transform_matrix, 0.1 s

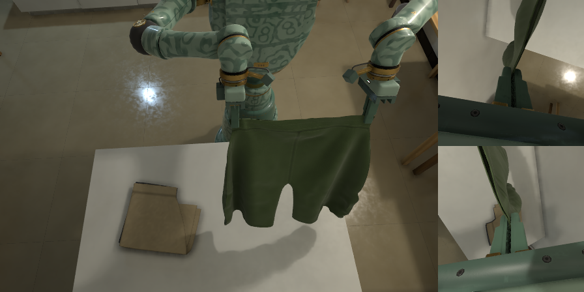R 547 -124 556, 43 0 -90, 90 0 43, 3. L 548 232 556, 43 0 -90, -90 -1 -43, 3. Base. Camera 965 -146 1246, -45 -3 -89, 2 100 -4
right matrix: -0.001 0.904 0.428 0.547 1.000 -0.001 0.004 -0.124 0.004 0.428 -0.904 0.556; gripper: 0.003
left matrix: 0.007 -0.903 0.429 0.548 -1.000 -0.006 0.005 0.232 -0.002 -0.429 -0.903 0.556; gripper: 0.003
base: 0.000 0.000 0.000

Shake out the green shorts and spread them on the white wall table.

right matrix: -0.002 0.903 0.429 0.546 1.000 0.000 0.004 -0.124 0.004 0.429 -0.903 0.557; gripper: 0.000
left matrix: 0.006 -0.902 0.431 0.549 -1.000 -0.005 0.004 0.231 -0.002 -0.431 -0.902 0.556; gripper: 0.000
